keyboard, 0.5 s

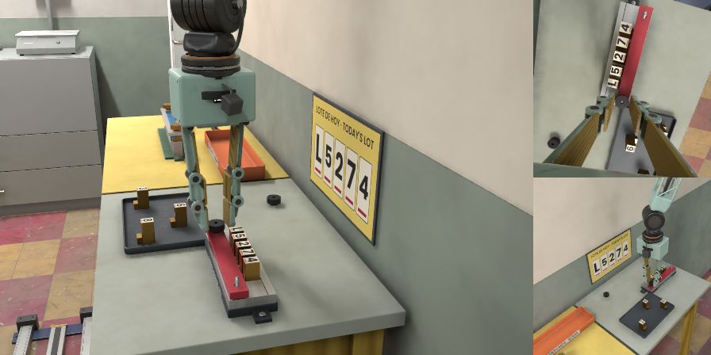R -84 369 815, 0 100 0, -93 0 -36, 33. Camera 443, 0 35 94, 100 0 0

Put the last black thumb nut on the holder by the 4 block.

> d24 r26 w48 q1 z9
